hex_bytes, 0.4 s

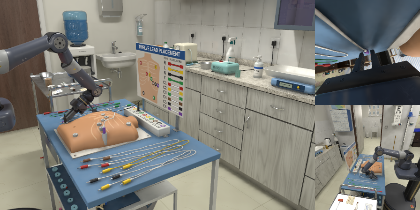R -504 542 1360, -66 61 -43, 55 1 -83, 21. Base. Camera 563, 0 32 95, 100 1 0

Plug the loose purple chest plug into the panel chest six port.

840804834800800800FFF800800800
